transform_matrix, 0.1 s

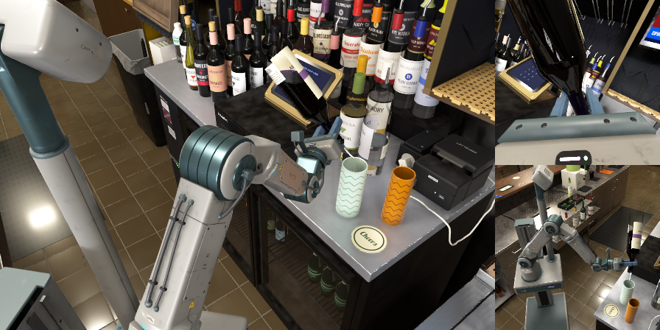R 324 650 265, 28 94 17, 81 -33 49, 33. Camera 294 -211 839, -18 75 -64, 98 19 -5
matrix: -0.518 0.809 0.278 0.324 -0.005 -0.328 0.945 0.650 0.855 0.488 0.174 0.265; gripper: 0.033

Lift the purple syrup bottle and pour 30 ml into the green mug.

matrix: -0.492 0.823 0.283 0.324 -0.015 -0.334 0.943 0.650 0.870 0.459 0.177 0.269; gripper: 0.027
